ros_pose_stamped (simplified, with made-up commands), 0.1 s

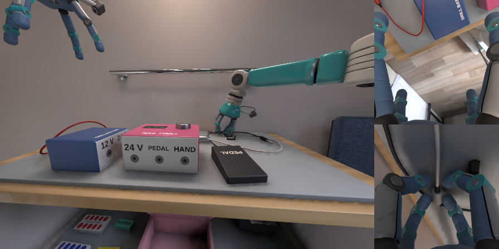R 649 -301 26, 27 16 -95, -30 95 8, 24, tips 0 -19 122, 18 0 122, 0 19 122, -18 0 122. L 503 162 272, 0 0 -100, 0 -100 0, 126, tips 0 73 123, 73 0 123, 0 -73 123, -73 0 123. Base. Camera 169 -23 159, 95 -24 -19, -24 -97 0
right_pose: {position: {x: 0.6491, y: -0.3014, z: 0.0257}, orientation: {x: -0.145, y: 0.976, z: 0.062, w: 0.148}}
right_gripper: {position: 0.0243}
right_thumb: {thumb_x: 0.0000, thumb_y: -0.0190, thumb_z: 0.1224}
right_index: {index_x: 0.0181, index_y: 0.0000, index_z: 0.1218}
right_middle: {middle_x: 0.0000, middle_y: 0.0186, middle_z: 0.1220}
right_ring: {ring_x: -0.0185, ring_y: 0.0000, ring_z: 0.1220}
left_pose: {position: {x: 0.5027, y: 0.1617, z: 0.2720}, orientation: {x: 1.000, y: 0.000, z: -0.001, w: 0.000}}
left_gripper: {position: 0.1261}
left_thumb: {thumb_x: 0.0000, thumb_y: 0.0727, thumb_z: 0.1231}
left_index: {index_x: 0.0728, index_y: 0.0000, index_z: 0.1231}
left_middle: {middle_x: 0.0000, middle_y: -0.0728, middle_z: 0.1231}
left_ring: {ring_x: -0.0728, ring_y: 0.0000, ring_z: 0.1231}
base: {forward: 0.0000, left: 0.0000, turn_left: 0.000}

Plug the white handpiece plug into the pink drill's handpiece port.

right_pose: {position: {x: 0.6498, y: -0.3014, z: 0.0221}, orientation: {x: -0.147, y: 0.976, z: 0.063, w: 0.145}}
right_gripper: {position: 0.0191}
right_thumb: {thumb_x: 0.0000, thumb_y: -0.0160, thumb_z: 0.1234}
right_index: {index_x: 0.0161, index_y: 0.0000, index_z: 0.1228}
right_middle: {middle_x: 0.0000, middle_y: 0.0156, middle_z: 0.1230}
right_ring: {ring_x: -0.0165, ring_y: 0.0000, ring_z: 0.1230}
left_pose: {position: {x: 0.5025, y: 0.1617, z: 0.2720}, orientation: {x: 1.000, y: 0.000, z: 0.000, w: 0.000}}
